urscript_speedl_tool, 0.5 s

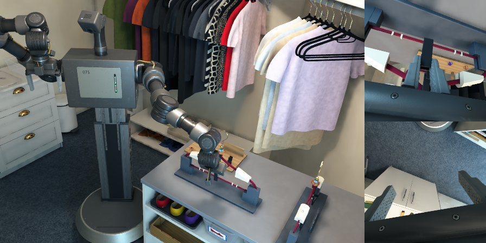R -569 602 1270, 0 100 0, 100 0 4, 110. L 201 941 1155, 28 79 54, -88 -1 47, 17. Base. Camera 1111, 2 51 86, 100 -4 0

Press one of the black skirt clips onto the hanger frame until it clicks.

speedl(in_tool([0.000, 0.000, 0.000, 0.00, 0.00, 0.00]), a=5) # right
rq_move(0) # right
speedl(in_tool([0.015, -0.120, 0.120, 0.12, -0.04, 0.14]), a=5) # left
rq_move(255) # left
set_base([0.000, 0.000, 0.000])
